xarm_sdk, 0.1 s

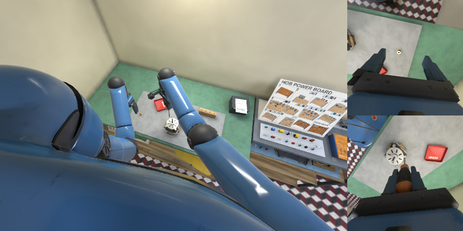R 492 252 230, 0 -1 -100, 47 88 -1, 30. L 400 480 164, 0 0 -100, -10 99 0, 94. Base. Head 25 60. Camera 90 29 912, 45 21 -87, 43 -90 0
right.set_servo_cartesian([492.1, 251.9, 229.8, -179.6, 0.0, 151.9])
right.set_gripper_position(272)
left.set_servo_cartesian([400.3, 480.4, 164.3, 179.9, -0.1, -174.2])
left.set_gripper_position(850)
base.move(0.0, 0.0, 0.0)
head.move(25.2, 60.3)

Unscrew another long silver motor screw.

right.set_servo_cartesian([493.4, 252.1, 230.6, -180.0, 0.2, 123.7])
right.set_gripper_position(221)
left.set_servo_cartesian([400.2, 480.3, 164.3, 179.9, -0.1, -174.2])
head.move(25.1, 60.3)
